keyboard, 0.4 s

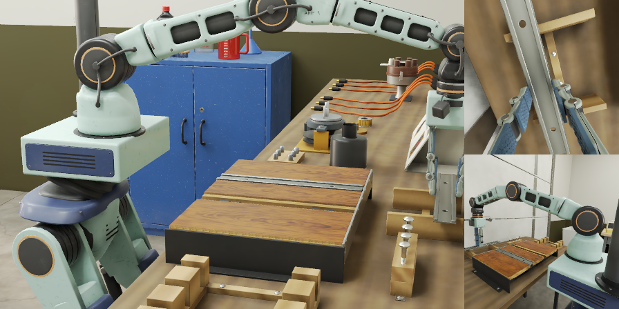R 423 438 1380, 0 100 0, -96 0 28, 36. Base. Camera 521, 0 26 96, 100 0 0

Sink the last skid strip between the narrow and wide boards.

> a52 r34 s4 q14 x36
